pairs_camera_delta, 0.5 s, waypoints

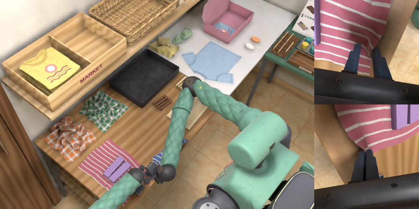R -51 372 1776, -48 20 86, -61 -77 -16, 2. L -134 448 1716, -16 51 84, 76 61 -23, 24. Base. Camera 2474, 4 -61 -80

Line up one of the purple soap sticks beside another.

R: position x=+0 y=+0 z=-1 grip=-1 | L: position x=-29 y=-52 z=-14 rotation rx=-4.9 ry=+4.0 rz=-5.2 grip=+25 | base forward=+0 left=+0 turn_left=+0.0
